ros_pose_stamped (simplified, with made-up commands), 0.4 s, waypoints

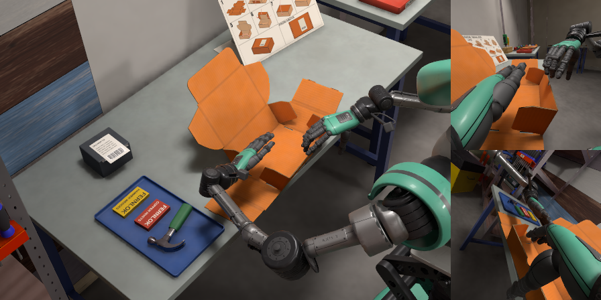R 450 11 883, 19 34 -92, 39 83 39, 96, tips 15 -12 123, 21 106 124, 4 106 125, -12 106 122, -28 104 102. L 528 165 869, -37 -61 -70, -51 76 -40, 30, tips 55 -104 74, 27 -143 97, 4 -154 102, -18 -145 97, -40 -123 85. Base. Camera -291 1026 2140, 54 -46 -70, -70 -72 -6
right_pose: {position: {x: 0.4497, y: 0.0109, z: 0.8826}, orientation: {x: 0.216, y: 0.956, z: 0.191, w: 0.054}}
right_gripper: {position: 0.0960}
right_thumb: {thumb_x: 0.0152, thumb_y: -0.0119, thumb_z: 0.1231}
right_index: {index_x: 0.0210, index_y: 0.1058, index_z: 0.1242}
right_middle: {middle_x: 0.0042, middle_y: 0.1060, middle_z: 0.1254}
right_ring: {ring_x: -0.0125, ring_y: 0.1063, ring_z: 0.1218}
right_little: {little_x: -0.0279, little_y: 0.1036, little_z: 0.1024}
left_pose: {position: {x: 0.5276, y: 0.1650, z: 0.8695}, orientation: {x: 0.197, y: -0.899, z: 0.282, w: 0.269}}
left_gripper: {position: 0.0298}
left_thumb: {thumb_x: 0.0553, thumb_y: -0.1037, thumb_z: 0.0742}
left_index: {index_x: 0.0266, index_y: -0.1433, index_z: 0.0970}
left_middle: {middle_x: 0.0043, middle_y: -0.1537, middle_z: 0.1017}
left_ring: {ring_x: -0.0182, ring_y: -0.1453, ring_z: 0.0971}
left_little: {little_x: -0.0397, little_y: -0.1235, little_z: 0.0849}
base: {forward: 0.0000, left: 0.0000, turn_left: 0.000}

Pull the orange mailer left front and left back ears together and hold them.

right_pose: {position: {x: 0.5173, y: -0.0041, z: 0.9135}, orientation: {x: 0.108, y: 0.990, z: 0.088, w: 0.016}}
right_gripper: {position: 0.0958}
right_thumb: {thumb_x: 0.0151, thumb_y: -0.0116, thumb_z: 0.1233}
right_index: {index_x: 0.0209, index_y: 0.1049, index_z: 0.1243}
right_middle: {middle_x: 0.0043, middle_y: 0.1062, middle_z: 0.1254}
right_ring: {ring_x: -0.0124, ring_y: 0.1066, ring_z: 0.1217}
right_little: {little_x: -0.0280, little_y: 0.1030, little_z: 0.1031}
left_pose: {position: {x: 0.5318, y: 0.1709, z: 0.8725}, orientation: {x: 0.197, y: -0.899, z: 0.282, w: 0.270}}
left_gripper: {position: 0.0302}
left_thumb: {thumb_x: 0.0552, thumb_y: -0.1038, thumb_z: 0.0750}
left_index: {index_x: 0.0267, index_y: -0.1440, index_z: 0.0962}
left_middle: {middle_x: 0.0046, middle_y: -0.1539, middle_z: 0.1014}
left_ring: {ring_x: -0.0183, ring_y: -0.1455, ring_z: 0.0968}
left_little: {little_x: -0.0397, little_y: -0.1246, little_z: 0.0839}
base: {forward: 0.0001, left: 0.0001, turn_left: 0.000}
